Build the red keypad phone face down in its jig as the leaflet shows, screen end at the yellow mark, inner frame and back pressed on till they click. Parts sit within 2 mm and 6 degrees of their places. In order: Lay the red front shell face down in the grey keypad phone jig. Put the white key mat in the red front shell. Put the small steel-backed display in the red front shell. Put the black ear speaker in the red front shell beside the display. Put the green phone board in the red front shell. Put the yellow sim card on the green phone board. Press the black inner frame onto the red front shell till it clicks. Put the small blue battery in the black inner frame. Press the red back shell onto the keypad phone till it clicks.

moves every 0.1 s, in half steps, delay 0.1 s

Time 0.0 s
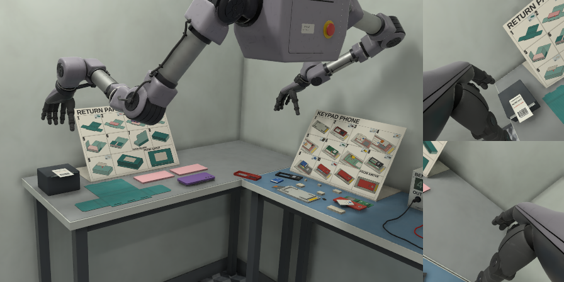C514 R582586720500600500437500577096t515488623i526605624m505606625r484606622l460602603e656499658 L375585611500600500563500423096t515512623i526395624m505394625r484394622l460398603e453555544

hold
Rm500498500
Rm500481499r501490501l500498501
Rm500456485r504458494l505476507
Rm500446462r505437467l511447495
Ri500499500m500460457r503450447l512441467
Rm500484470r501480458l507463454
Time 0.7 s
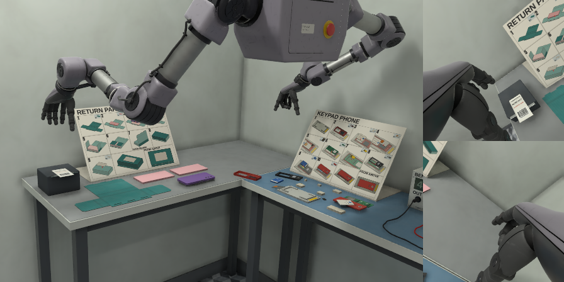C514 R582586720500600500437500577076t515488623i526605624m505552598r489549601l469559605e656499658 L375585611500600500563500423096t515512623i526395624m505394625r484394622l460398603e453555544

Rm500496488r500498478l501491467
Ri500501500m500499494r500500492l499502486
Ri500499501m500500495r500500496l500501494
R505508505502502500500t500503501i499492501e508554469
R502522500500498500500t500507501i499488501m500500499e504620438
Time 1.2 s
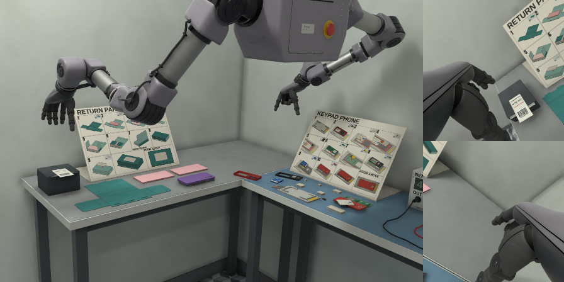C514 R582586720500600500437500577071t515488623i526604625m505544575r489540566l473538561e656499658 L375585611500600500563500423096t515512623i526395624m505394625r484394622l460398603e453555544

R491542491498492500500t500510501i499488500l500500499e487648428
R480560485498482500500t500511500i499490495
R474578479500472500500t500510498i499490491
R460590467500454502500t500510493i499491487
R447596455498438502500t500510489i500496493
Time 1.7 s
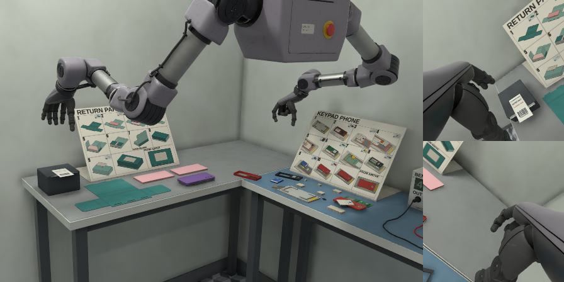C514 R578600717500600499426500567044t515504623i524583619m505544575r489540566l473538560e651531643 L375585611500600500563500423096t515512623i526395624m505394625r484394622l460398603e453555544

R434594447498424502500t500510486i500496493
R429586443498416500500t500506499i500495498m500500499r500500499
R425578440498410500500t500498502i500500499m500500499r500500499
R419576436496404500500t500501497i500500499m500500499r500499500
R417574435496404500500t501508496i500494498m500500499r500500499l500500499
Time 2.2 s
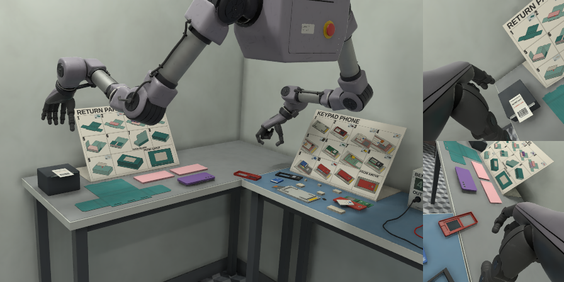C514 R561623702500600496400500503033t515513615i524578611m505544574r489540565l473538560e627555637 L375586611500600500563500423096t515512623i526395624m505394625r484394622l460398603e453555544

R421570438496408500500t500499499i500500499r500500499
R431564443496416498500t500499498m500500501r500500501l500500501
R442560450497426496500r500500501l500500501
R456558462499444496500t500500497i500501500
R473552474499464496500
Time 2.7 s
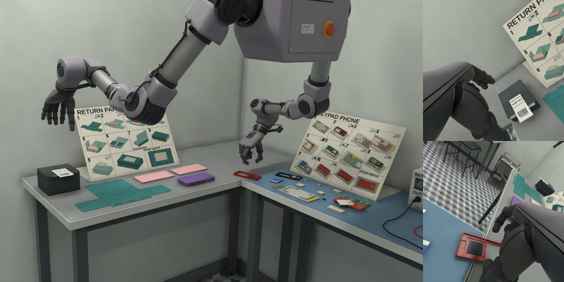C514 R542640687503600494424499435030t516515609i524578610m505544574r489540566l473538560e590564640 L375585611500600500563500423096t515512623i526395624m505394625r484394622l460398603e453555544

R491544489500482496500
R498532498
R504516500
R502506500500500498500
hold
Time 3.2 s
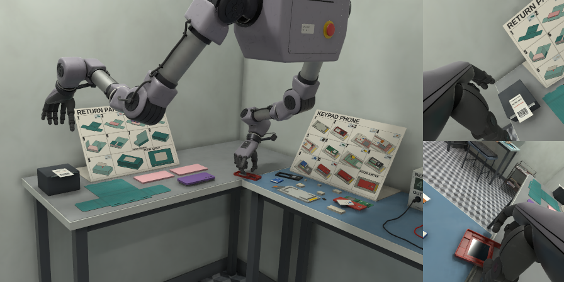C514 R540648684506600495432500426030t516515608i524578610m505544574r489540566l473538560e578562643 L375586611500600500563500423096t515512623i526395624m505394625r484394622l460398603e453555544

hold
R505506507
R509512511
R507514511
R501512504
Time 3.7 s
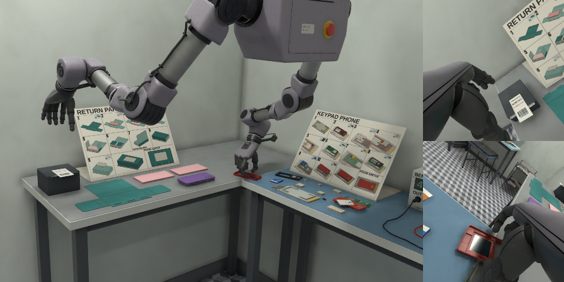C514 R540650686506600494433500426030t516515608i524578610m505544574r489540566l473538560e576560645 L375585611500600500563500423096t515512623i526395624m505394625r484394622l460398603e453555544

R500508498
hold
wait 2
Rt500502500i500498500
Rt500505500i500495500
hold
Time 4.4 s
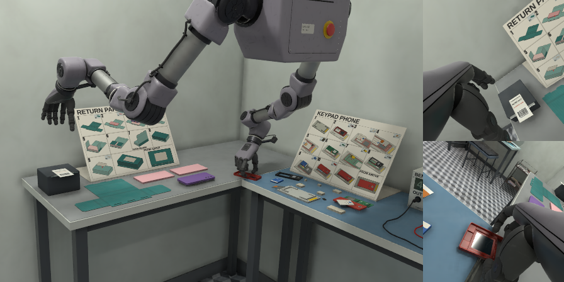C514 R541651686506600495432500426030t516516608i524577610m505544574r489540566l473538560e575560647 L375585611500600500563500423096t515512623i526395624m505394625r484394622l460398603e453555544

Rt500505500i500499500
Rt500502499i500498499
Rt500505499i500495499m500500498r500500498l500500498
Rt500504499m500500497r500500497
Rt501505499i500495499m500500497r500500497l500500497
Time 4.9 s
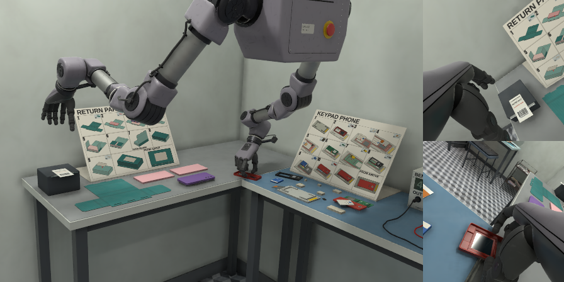C514 R541651686506600494432500426026t515519608i523575610m505544574r489540565l473538559e575560647 L375585611500600500563500423096t515512623i526395624m505394625r484394622l460398603e453555544

Rt501506499i500494498m500500497r500500497
Rm500500497r500500497l500500498
Rt501507499i500493498m500500497r500500497l500500498
R500498500
R500484500t501508498m500500497r500501497l500500498
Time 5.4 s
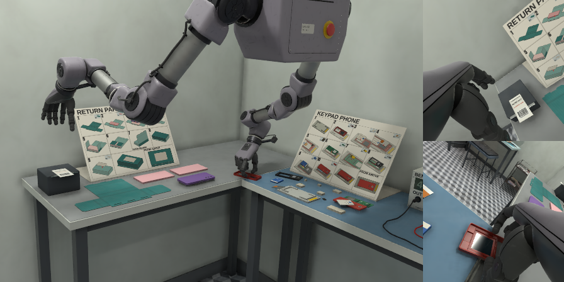C514 R541651686506600495432500426026t515519609i523575610m505544569r489540560l473538556e575560647 L375585611500600500563500423096t515512623i526395624m505394625r484394622l460398603e453555544

R502468498
R521464478500504500500m500500497r500501498l500501498
R542470455500508500500
R568480426498512500500t501507498m500501498r500501499l500501498
R579490415498514500500
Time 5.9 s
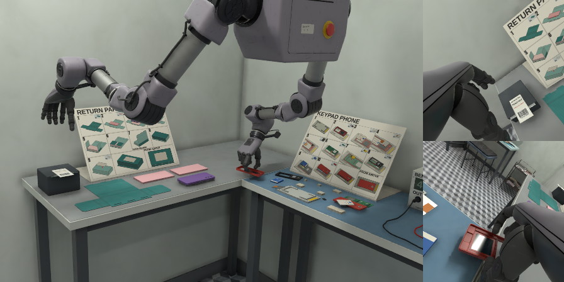C514 R544644682506600495431501428025t515519609i523575610m505544565r488541557l473538553e586565638 L375585611500600500563500423096t515512623i526395624m505394625r484394622l460398603e453555544

R586496406498516500500
R587500404498516500500m500501499r500501499l500501499
R589500404498516500500
R586502408496514500500
R579502415496514500500
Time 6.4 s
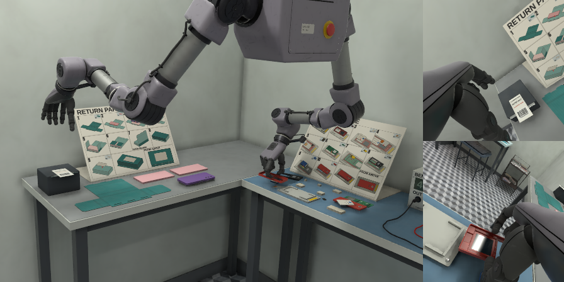C514 R566643659507600494422501438026t515519609i523575610m505545563r488543556l472540551e617565616 L375585611500600500563500423096t515512623i526395624m505394625r484394622l460398603e453555544

R572502422498512500500
R558504437498510500500
R544508451498508500500
R528514469498506500500
R516518482
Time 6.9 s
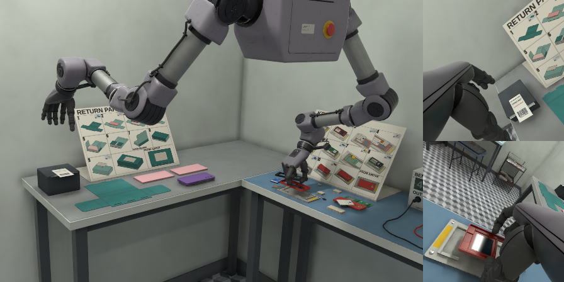C514 R583643641506599491416501446026t515519609i523575610m505546563r488543556l472540551e637555604 L375586611500600500563500423096t515512623i526395624m505394625r484394622l460398603e453555544

R505514495
hold
hold
hold
R502504500
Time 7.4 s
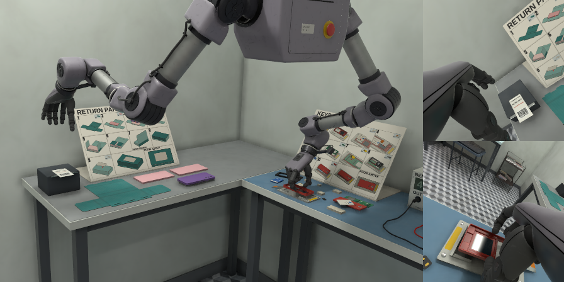C514 R585646639506599490415500447026t515519609i523575610m505546563r488543556l472540551e638555603 L375585611500600500563500423096t515512623i526395624m505394625r484394622l460398603e453555544

R504506502498502500500
R502508502
R500506502
hold
hold
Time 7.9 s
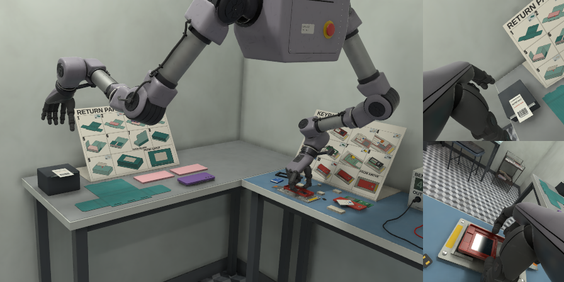C514 R585648639506599489415500448026t515519609i523575610m505546563r488543556l472540551e637555603 L375585611500600500563500423096t515512623i526395624m505394625r484394622l460398603e453555544

hold
R502502500
R502502500502502498500
hold
hold
hold
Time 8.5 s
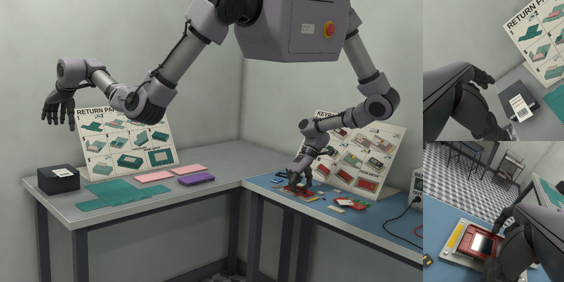C514 R586648639507599490414501449026t515519609i523575610m505546563r488543556l472540551e637555603 L375585611500600500563500423096t515512623i526395624m505394625r484394622l460398603e453555544

hold
R500500500500498502500
hold
R500500500
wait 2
R500500500498502498500
hold
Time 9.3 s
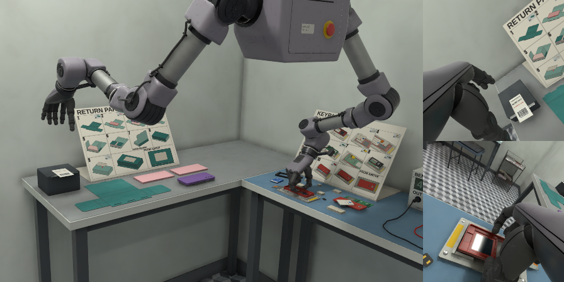C514 R585648639506599490415500448026t515519609i523575610m505546563r488543556l472540551e637555603 L375585611500600500563500423096t515512623i526395624m505394625r484394622l460398603e453555544

R498500500t502507498i499492497
hold
hold
hold
R500502500
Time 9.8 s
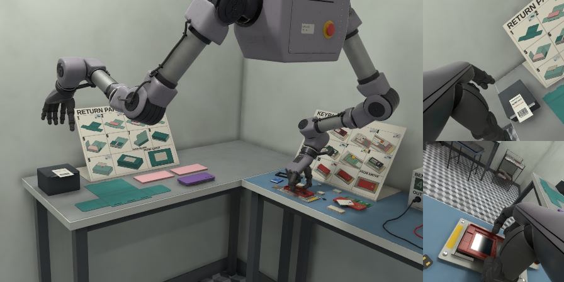C514 R585648639507599490414501449027t516518609i523574610m505546563r488543556l472540551e637555603 L375585611500600500563500423096t515512623i526395624m505394625r484394622l460398603e453555544

R500506500
R500508500
R500506500
R500500500
hold
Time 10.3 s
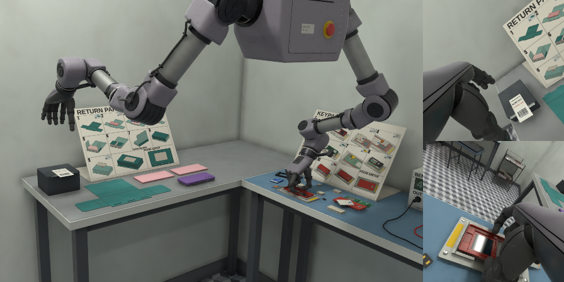C514 R585649639507599489414501448027t515518608i523574610m505546563r488543556l472540551e636556603 L375585611500600500563500423096t515512623i526395624m505394625r484394622l460398603e453555544

hold
hold
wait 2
R500496500
R500492500498498498500
hold
